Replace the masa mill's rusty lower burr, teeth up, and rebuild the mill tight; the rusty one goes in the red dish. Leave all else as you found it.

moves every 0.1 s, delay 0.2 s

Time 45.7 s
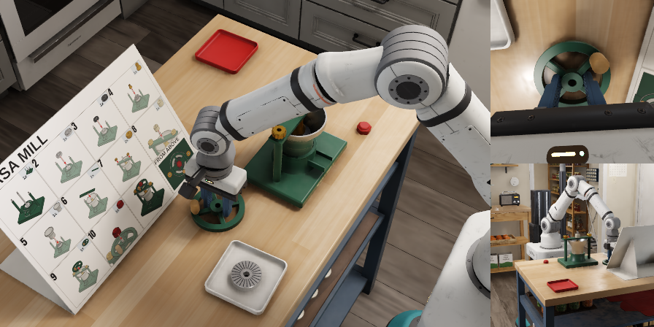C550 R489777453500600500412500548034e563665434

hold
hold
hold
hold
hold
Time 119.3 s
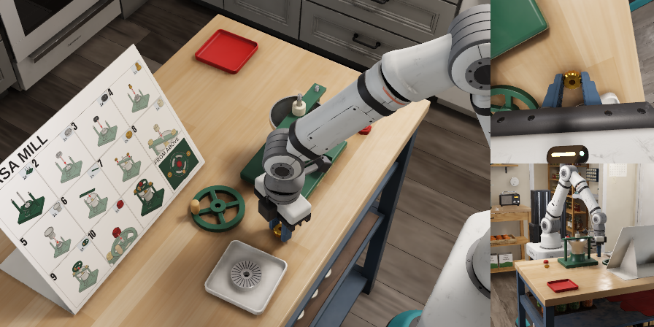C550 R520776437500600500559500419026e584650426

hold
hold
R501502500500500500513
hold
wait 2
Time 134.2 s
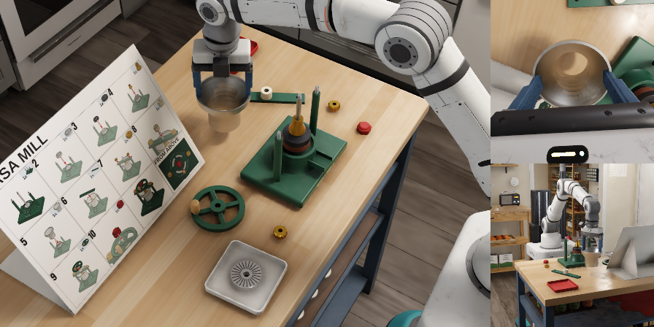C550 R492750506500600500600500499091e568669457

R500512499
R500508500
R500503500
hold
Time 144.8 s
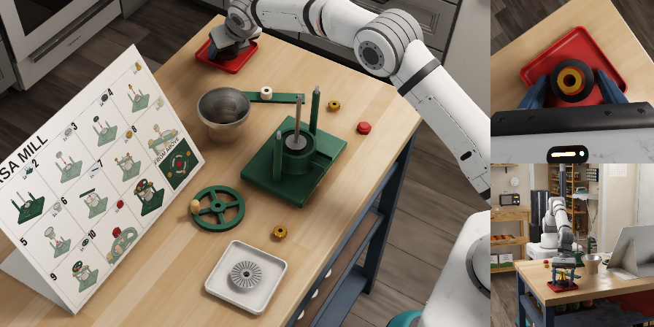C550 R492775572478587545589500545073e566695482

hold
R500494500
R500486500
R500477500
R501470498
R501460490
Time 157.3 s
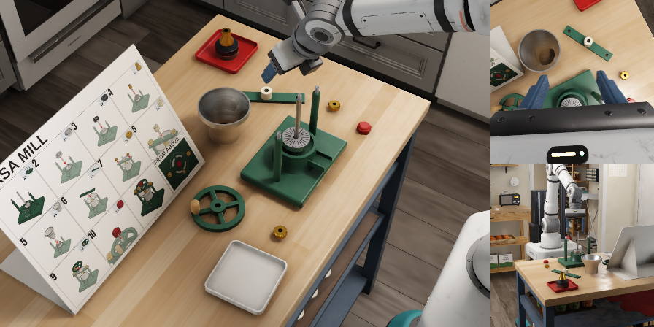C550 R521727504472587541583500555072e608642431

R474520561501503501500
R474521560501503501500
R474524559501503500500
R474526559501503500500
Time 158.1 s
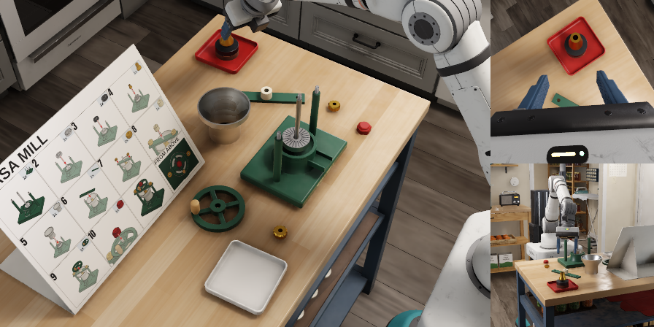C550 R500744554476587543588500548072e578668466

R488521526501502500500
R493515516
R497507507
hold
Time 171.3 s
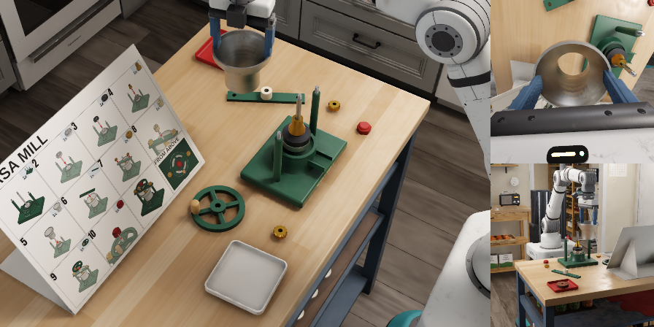C550 R504710499500600501594500467091e582656448

R549489471500512499500
R539506477500510499500
R525520486499508499500
R512535494499505500500
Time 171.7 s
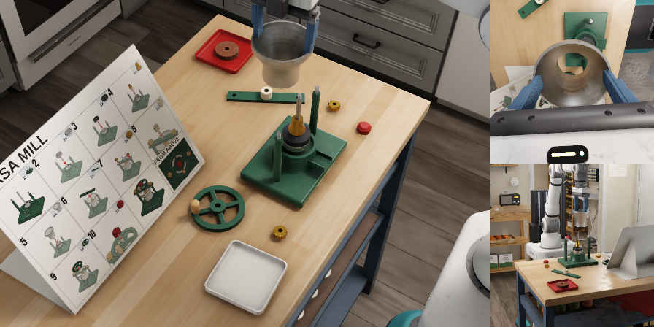C550 R523699487500600500587501450091e600645436

R504545498
R501551499
R499552500
R500547500
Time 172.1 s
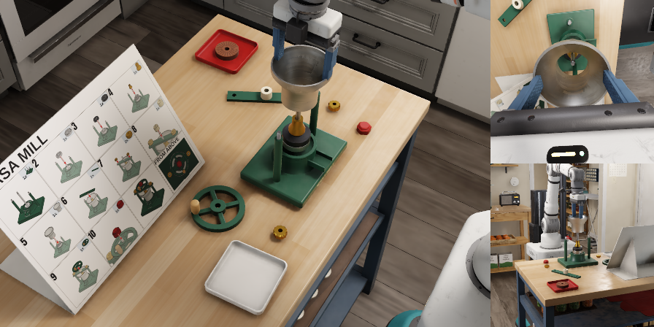C550 R530712483499600500583500444091e607643432

R501541500
R501530500
R500520500
R500509500
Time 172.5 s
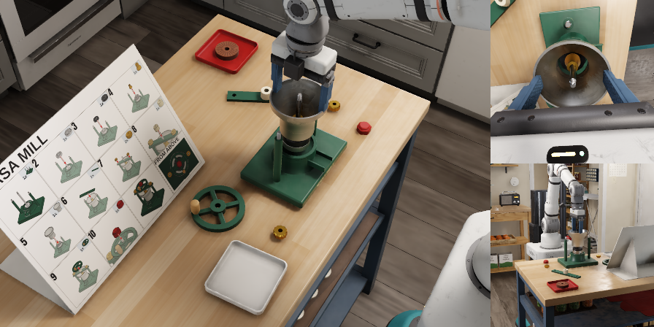C550 R530732483500600500583500444091e603644435

hold
hold
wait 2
R500505499
R500510499
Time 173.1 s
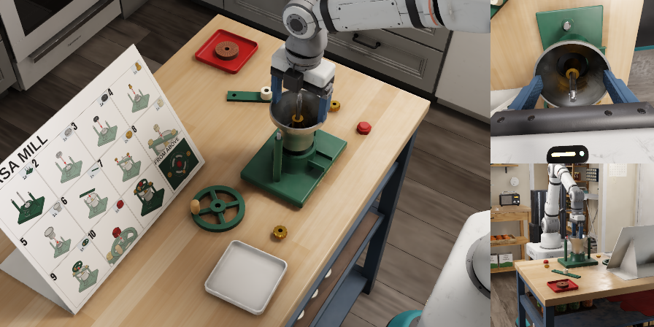C550 R530738483500600500583500444091e601645436

R500512500
R500509500
R500505500
hold
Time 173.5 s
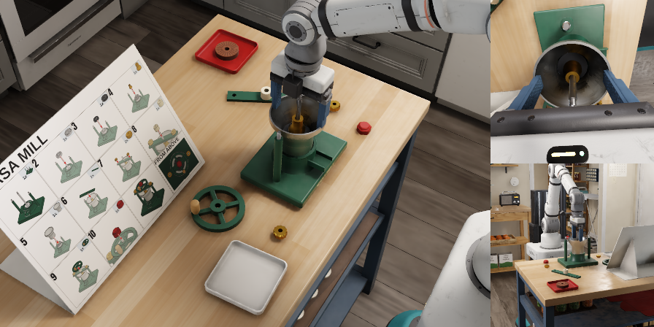C550 R530742483500600500583500444091e600645436

hold
R500501500500500500490
R500501500500500500490
R500501500500500500490
R501500500500500500490
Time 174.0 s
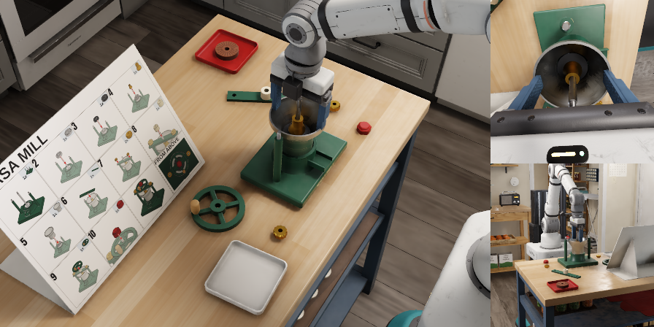C550 R530742483500600500583500444091e600645437

R501499500500500500491
hold
hold
hold
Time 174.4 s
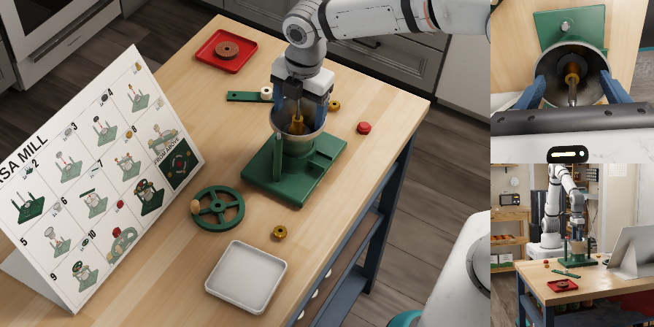C550 R530743483500600500583500444080e600645437

hold
hold
R500491500
R500480500500501500500
R499461503500508500500
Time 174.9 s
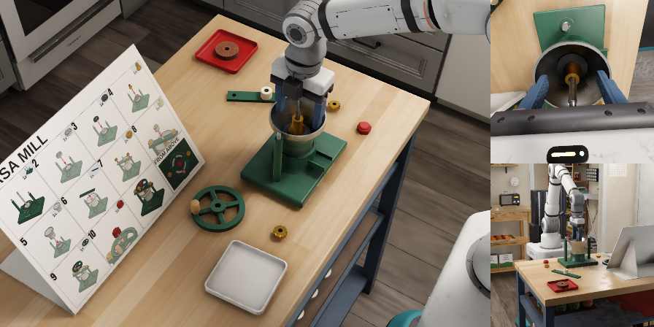C550 R530743483500600500583500444072e600645437

R497449508500515500500
R494451519500518500500
R492465529499518500492
R487488542499518499500
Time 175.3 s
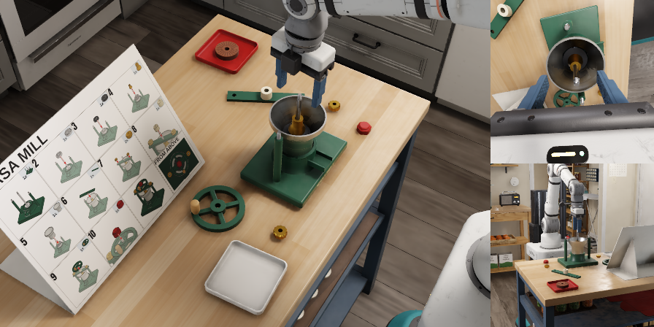C550 R529726486499600501574501433072e603644435

R484508551500519499484
R483528554500521500500
R485540552500522500487
R486549548500523500500
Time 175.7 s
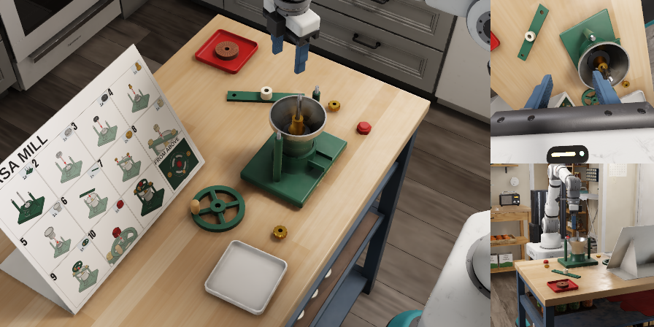C550 R524722503500600500554500416056e596648444

R486554544501523500497
R488558539501523500500
R491559533501522501500
R493556524500520501500
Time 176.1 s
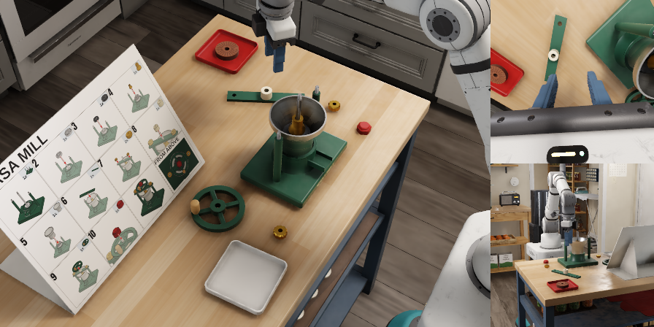C550 R518742522501600500524499403044e584659459

R495549516500517500500
R497536508501512500500
R500524504501508500500
R501512501
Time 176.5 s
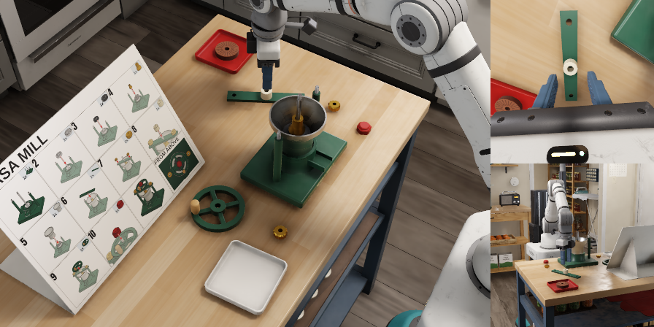C550 R516764532501600499498499400044e577671470

hold
hold
hold
hold
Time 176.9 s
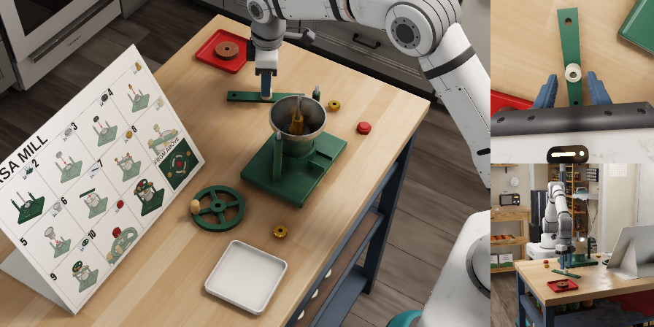C550 R516768532500600500493500400044e575674471

hold
R500510499
R501520499
R500523500
R500518500
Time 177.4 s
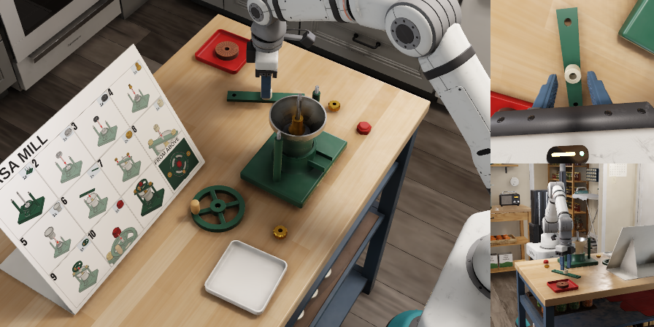C550 R516771532500600500493500400044e575674472

R500509500
hold
hold
R501500500500501500471
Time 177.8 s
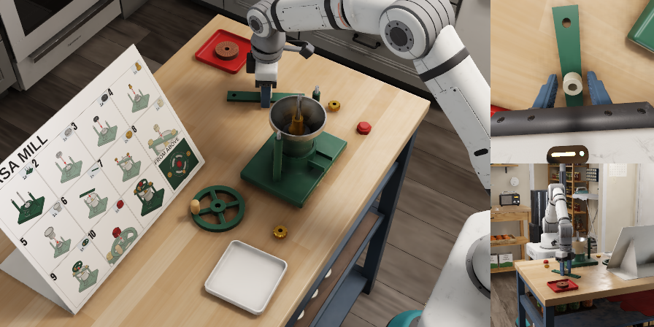C550 R516777532500600500493500400044e573676473

hold
hold
hold
hold
hold
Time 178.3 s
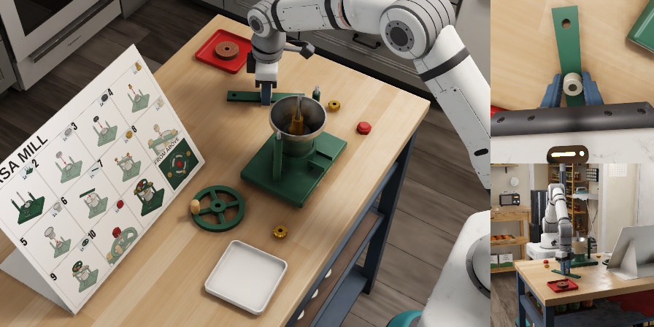C550 R516777532500600500492500400028e573676473

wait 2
R500495500
R500488499500498500500
R501469497500491501500
R502450492500483501500
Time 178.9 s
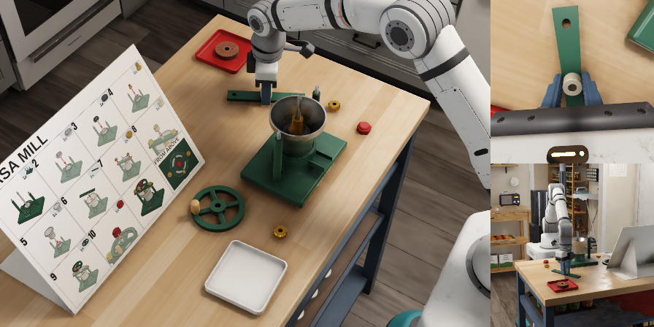C550 R516776532500600500492500400028e574676473

R505437484500478500500
R507434475500476500500
R510437466500474500500
R513441459500474500500
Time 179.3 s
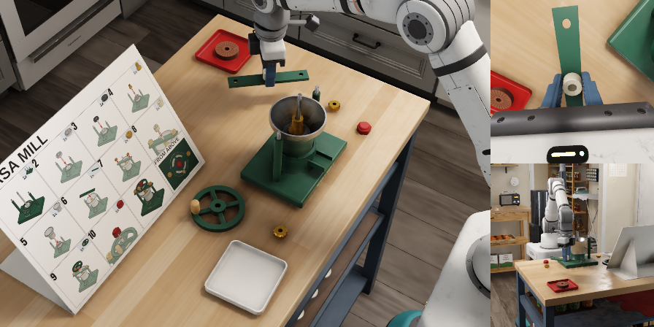C550 R517756527500600500517500401028e578668467

R514446454500474500500
R515450449500474499500
R516457446500474499500
R517465445500476500500
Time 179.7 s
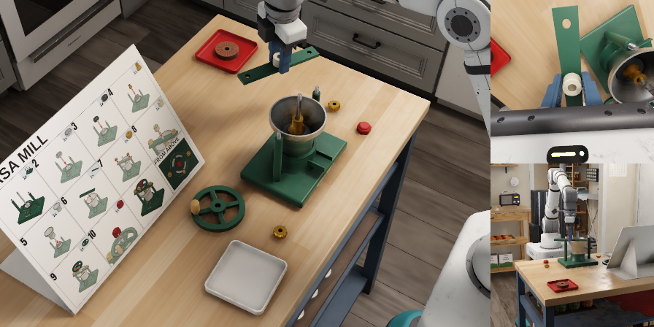C550 R522733510499600500552500414028e589655453

R516477449499479500500
R513488457499483500500
R508501471500488500500
R504508484500492500500
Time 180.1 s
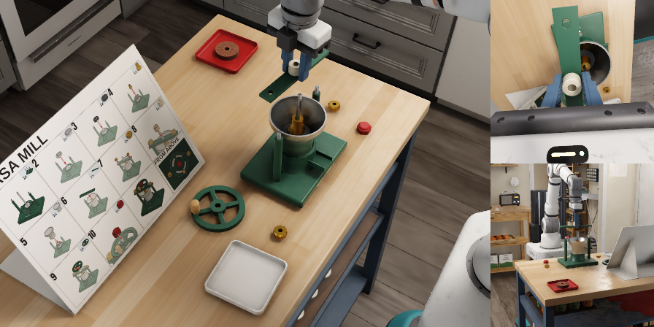C550 R528720489500600500577500436028e601645437

R502507494
hold
R500499500500499500500
R500499500
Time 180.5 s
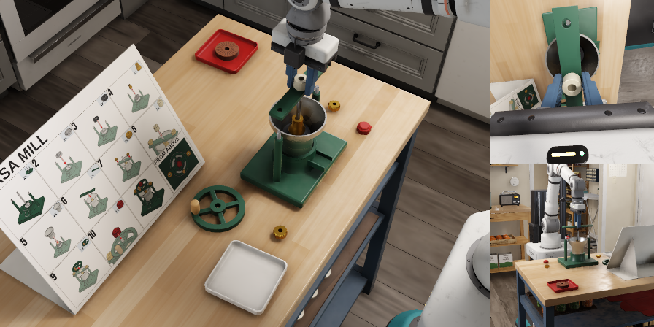C550 R530723483500600500582500443028e605643433

hold
R500500500
R500504500
R500509500
R500512500
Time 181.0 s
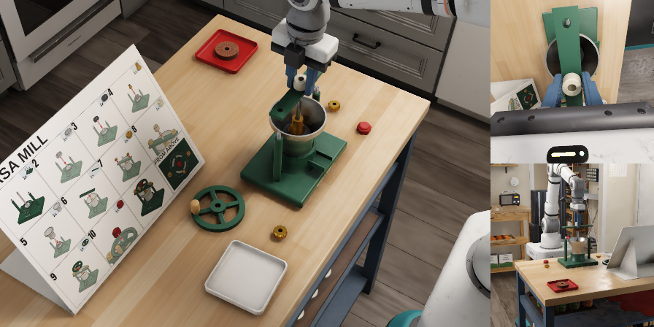C550 R530723483500600500583500444028e605643433

R501512499
R501511499
R500508500
R500504500
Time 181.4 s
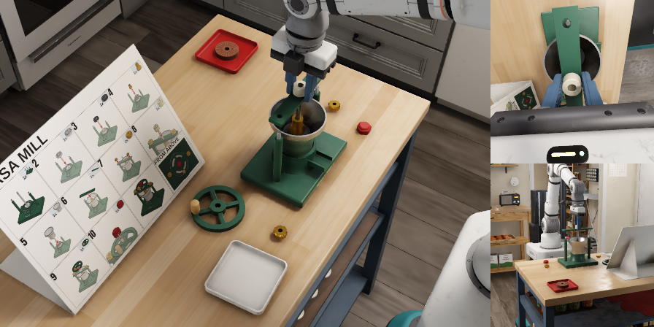C550 R530728483500600500583500444028e604644434

hold
hold
R500499500
R500501500
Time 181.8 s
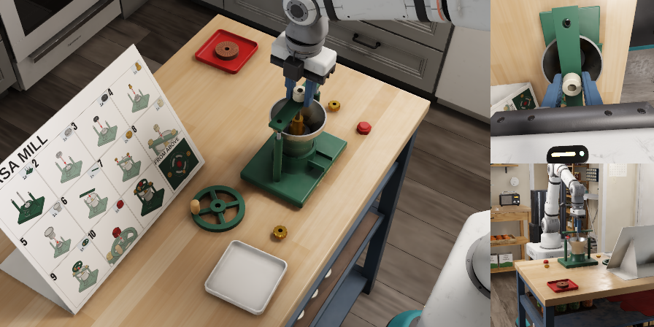C550 R530730483500600500583500444028e603644434

R500507500
R501514500
R500518500
R500517500
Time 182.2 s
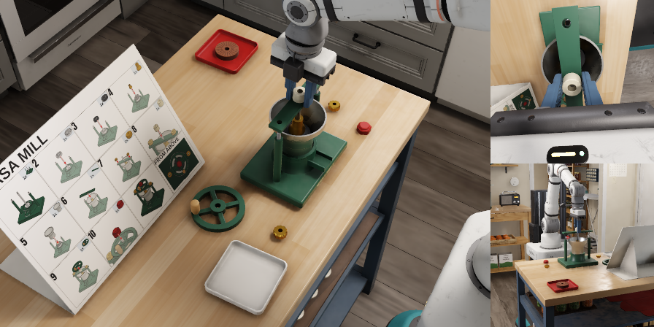C550 R530731483500600500583500444028e603644434

R500513500
R501509500
hold
R500501500
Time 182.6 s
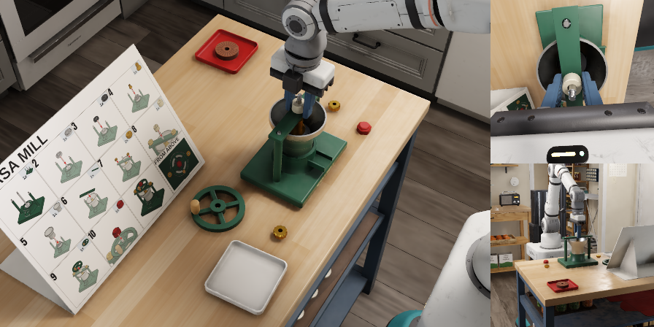C550 R530739483500600500583500444028e601645436

hold
hold
R500500500500501500516
hold
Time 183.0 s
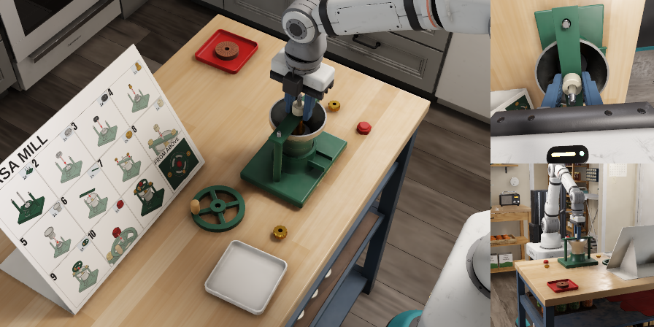C550 R530740483500600500583500444028e601645436

R500500500500500500500
hold
hold
hold
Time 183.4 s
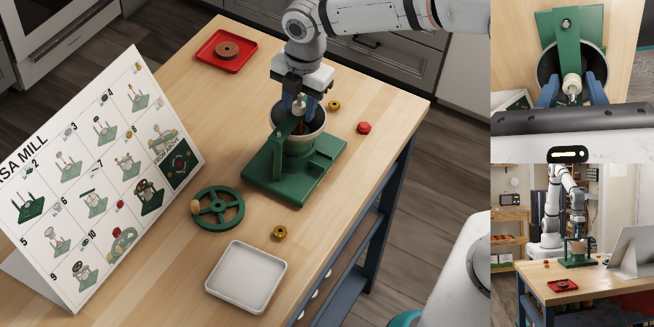C550 R530740483500600500583500444044e601645436

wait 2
R501494499
R500486499
R500469498500502500500
R499454495500504500500
R498443488500505500500
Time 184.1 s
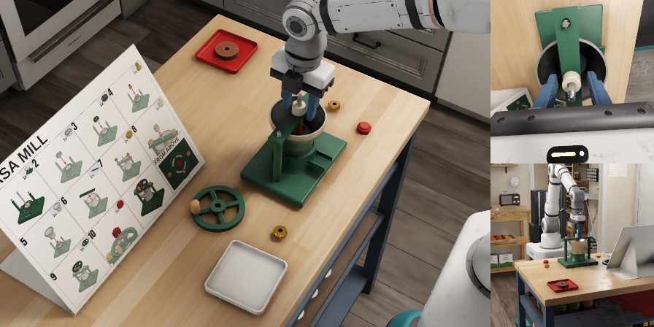C550 R530737483500600500583500444044e602645435

R496442480500505500500
R494450469500505500500
R492463459499505500500
R491483452499505500500
